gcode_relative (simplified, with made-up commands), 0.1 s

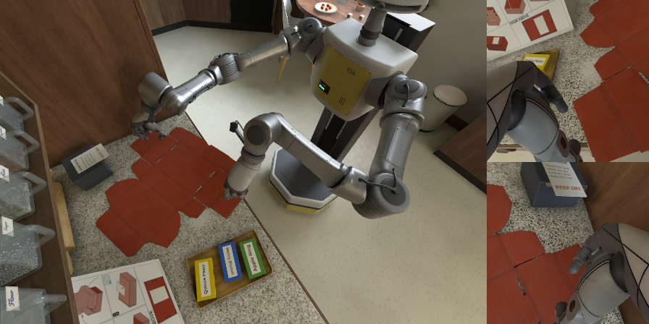R 849 -215 979, -9 16 -98, 78 -60 -17, 27, tips 15 20 123, 17 79 124, 7 47 80, -11 44 71. L 695 143 1008, -12 -12 -99, -90 -40 15, 25, tips 15 -21 123, 17 -77 124, 7 -47 80, -11 -44 71. Base. Camera 845 403 1647, -29 -44 -85, -83 55 0

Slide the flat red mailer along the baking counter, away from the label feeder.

T1 G91 G1 X2.0 Y-0.2 Z-8.6 A0.0 B0.2 C-0.2 S25.2
T1 M100 (thumb) 0.0 -3.7 0.3
T1 M100 (index) -1.0 5.9 1.0
T1 M100 (middle) -0.1 1.3 0.3
T1 M100 (ring) 1.0 0.0 1.0
T2 G91 G1 X10.5 Y-18.8 Z-11.4 A-0.4 B0.6 C1.5 S24.2
T2 M100 (thumb) 1.0 -2.0 -0.1
